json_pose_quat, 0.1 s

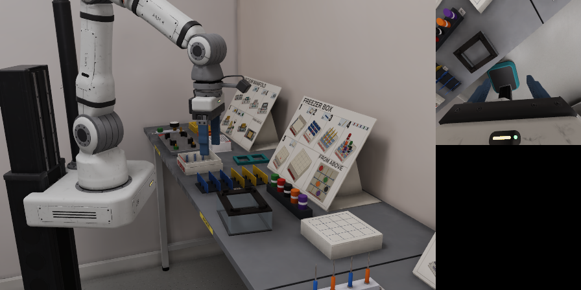R 411 -180 1113, 0 0 -100, -16 -99 0, 80. Base. Camera 554 -1178 1410, -12 95 -28, 99 12 -3
{"arm": {"position": [0.411, -0.180, 1.113], "rotation": [0.002, 0.997, -0.082, 0.000], "gripper": 0.080}, "base": [0.000, 0.000, 0.000]}

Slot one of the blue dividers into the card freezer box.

{"arm": {"position": [0.397, -0.126, 1.101], "rotation": [0.002, 0.989, -0.151, -0.001], "gripper": 0.040}}
